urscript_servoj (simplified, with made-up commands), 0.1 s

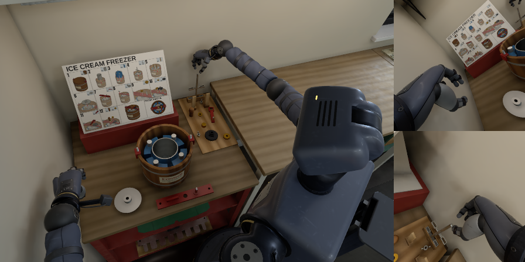R joints 64 41 -41 46 60 -52 -8, 744 -468 232, 14 0 -99, 99 0 14, 11, tips 15 29 124, 15 65 125, 6 44 74, -9 40 66, -22 39 59. L joints 81 75 -86 103 92 -29 -7, 589 314 296, 29 -18 -94, -80 49 -34, 32, tips 14 -24 124, 24 -70 125, 6 -71 125, -10 -40 66, -21 -39 60. Torso joints 722. Base. Camera 105 395 1063, 36 -51 -78, -77 -64 6
right: servoj([1.1173, 0.7208, -0.7135, 0.7982, 1.0453, -0.9070, -0.1336])
right: rq_move(226)
right: set_thumb([0.015, 0.029, 0.124])
right: set_index([0.015, 0.065, 0.125])
right: set_middle([0.006, 0.044, 0.074])
right: set_ring([-0.009, 0.040, 0.066])
right: set_little([-0.022, 0.039, 0.059])
left: servoj([1.4115, 1.3091, -1.5008, 1.7941, 1.6142, -0.5054, -0.1241])
left: rq_move(170)
left: set_thumb([0.014, -0.024, 0.124])
left: set_index([0.024, -0.070, 0.125])
left: set_middle([0.006, -0.071, 0.125])
left: set_ring([-0.010, -0.040, 0.066])
left: set_little([-0.021, -0.039, 0.060])
set_torso([0.722])
set_base([0.000, 0.000, 0.0000])

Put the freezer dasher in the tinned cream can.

right: servoj([1.0881, 0.7127, -0.7074, 0.7846, 1.0484, -0.8725, -0.1457])
right: set_thumb([0.015, 0.028, 0.124])
right: set_middle([0.006, 0.044, 0.073])
right: set_ring([-0.009, 0.040, 0.065])
right: set_little([-0.021, 0.039, 0.060])
left: set_thumb([0.015, -0.024, 0.124])
left: set_index([0.024, -0.071, 0.125])
left: set_little([-0.022, -0.039, 0.059])
